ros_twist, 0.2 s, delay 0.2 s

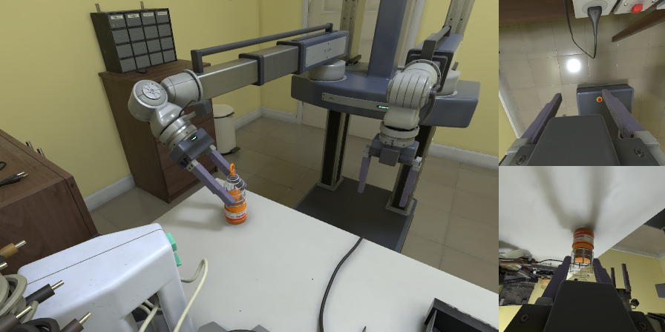R 745 -52 818, -15 70 -69, -98 -21 0, 43. L 489 171 746, 0 0 -100, 0 -100 0, 80. Camera 1075 246 1147, -67 -52 -52, -60 80 -4

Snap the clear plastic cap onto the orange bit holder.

right_twist: {linear: {x: -0.001, y: 0.000, z: 0.000}, angular: {x: 0.00, y: 0.00, z: 0.00}}
right_gripper: {position: 0.029}
left_twist: {linear: {x: 0.000, y: 0.000, z: 0.000}, angular: {x: 0.00, y: 0.00, z: 0.00}}
left_gripper: {position: 0.080}
